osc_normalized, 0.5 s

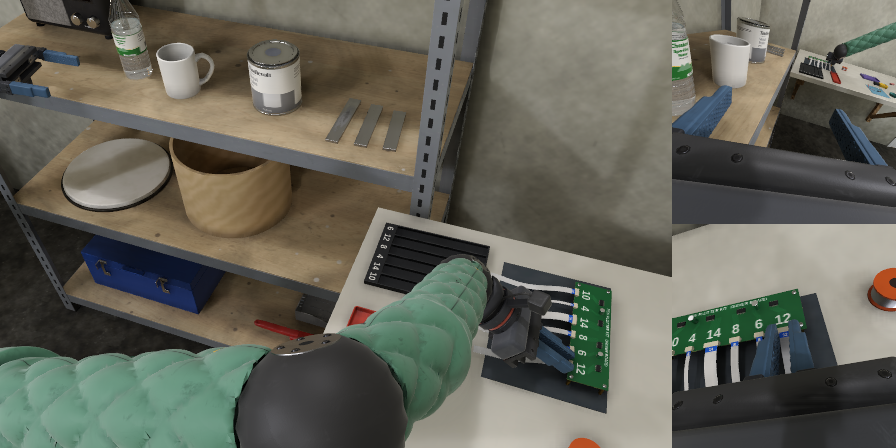R 434 -972 36, -5 -84 -54, -100 6 0, 12. L 727 66 187, 10 -99 -7, -100 -10 1, 110. Camera -126 -773 831, 67 20 -72, 28 -96 -1

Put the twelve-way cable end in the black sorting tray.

[0.002, 0.053, -0.003, -0.010, -0.001, 0.000, 0.85, 0.000, -0.003, 0.000, 0.000, 0.000, 0.000, -1.00]
